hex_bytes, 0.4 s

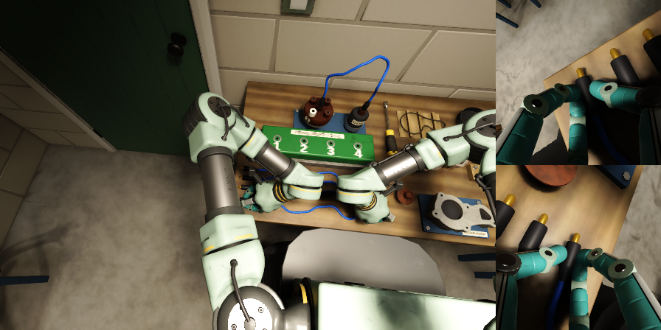R 401 780 147, 62 77 -15, -11 -11 -99, 6, tips 0 -22 144, 6 2 147, -3 3 146. L -13 780 191, -64 77 -1, 10 10 99, 6, tips 0 22 144, 5 -2 147, -4 -3 146. Base. Camera 796, -1 93 38, 100 1 0

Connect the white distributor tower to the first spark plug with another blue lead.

8AA8216E38117A88059FC8008008008008008008008008008B27E66E38007C2809BFF8008348278267F385A7D97E785A800800800
